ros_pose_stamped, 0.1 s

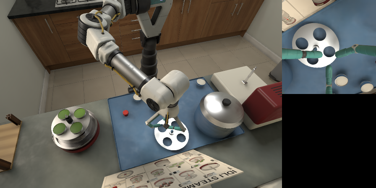R 665 -221 87, -1 0 -100, -89 -46 1, 32, tips 0 -23 166, 19 11 166, -20 11 166. Base. Camera 922 -424 734, -58 21 -79, 36 93 -1
pose: {position: {x: 0.6653, y: -0.2210, z: 0.0872}, orientation: {x: 0.853, y: -0.521, z: -0.003, w: 0.002}}
gripper: {position: 0.0323}
thumb: {thumb_x: 0.0000, thumb_y: -0.0227, thumb_z: 0.1660}
index: {index_x: 0.0193, index_y: 0.0108, index_z: 0.1663}
middle: {middle_x: -0.0198, middle_y: 0.0113, middle_z: 0.1659}
base: {forward: 0.0000, left: 0.0000, turn_left: 0.000}

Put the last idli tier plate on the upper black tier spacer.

pose: {position: {x: 0.6816, y: -0.1814, z: 0.0471}, orientation: {x: 0.853, y: -0.521, z: -0.001, w: -0.001}}
gripper: {position: 0.0360}
thumb: {thumb_x: 0.0000, thumb_y: -0.0242, thumb_z: 0.1677}
index: {index_x: 0.0213, index_y: 0.0120, index_z: 0.1679}
middle: {middle_x: -0.0208, middle_y: 0.0124, middle_z: 0.1678}
base: {forward: 0.0000, left: 0.0001, turn_left: 0.000}
